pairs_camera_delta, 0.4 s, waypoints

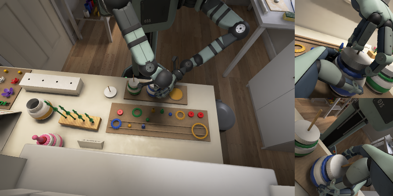R 39 -75 752, -3 46 88, 0 -89 47, 69, tips 12 -2 105, 20 80 105, 5 80 105, -8 34 55. L 44 -55 788, -95 21 22, -8 -88 48, 77, tips 13 7 104, 17 -82 105, 4 -84 105, -10 -82 102. Base. Camera 1478, 2 -47 -88

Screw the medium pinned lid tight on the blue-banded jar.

R: position x=+0 y=+0 z=+0 rotation rx=+0.0 ry=+0.0 rz=+0.2 grip=-15 thumb thumb_x=+0 thumb_y=+9 thumb_z=+0 index index_x=+0 index_y=-8 index_z=+0 middle middle_x=+0 middle_y=-8 middle_z=+0 ring ring_x=+0 ring_y=+0 ring_z=+0 | L: position x=+0 y=+0 z=+1 rotation rx=+0.1 ry=+0.0 rz=+0.1 grip=-15 thumb thumb_x=+0 thumb_y=-47 thumb_z=-2 index index_x=-2 index_y=+29 index_z=-1 middle middle_x=+1 middle_y=+17 middle_z=-1 ring ring_x=+2 ring_y=+7 ring_z=+0 | base forward=+0 left=+0 turn_left=+0.0
